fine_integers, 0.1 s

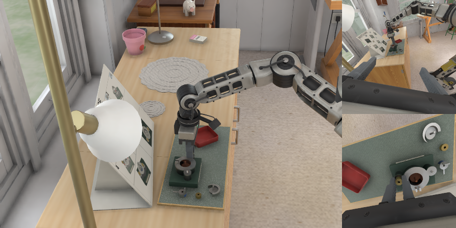R 523 -395 72, 0 0 -100, 16 99 0, 15. L 425 202 253, 5 -96 -27, -90 7 -44, 110. Base. Camera 487 714 1015, 7 -81 -58, -100 -4 -5
52276,-39456,7237,-2538,-31293,52,1550,42490,20216,25309,11529,-17701,13894,11000,0,0,0

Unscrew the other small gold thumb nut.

52233,-39546,7137,-2538,-31293,52,2550,42507,20204,25293,11532,-17701,13890,11000,-12,-1,-1
